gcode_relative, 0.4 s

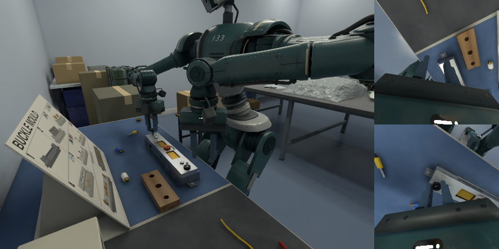R 338 -96 878, 0 1 -100, -65 76 1, 20. L 330 273 930, 0 0 -100, 76 -64 0, 35. Base. Camera 590 645 1188, -46 -81 -36, -86 50 -3

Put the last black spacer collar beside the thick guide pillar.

T1 G91 G1 X3.5 Y2.7 Z-0.5 A0.0 B0.0 C0.0 S0.4
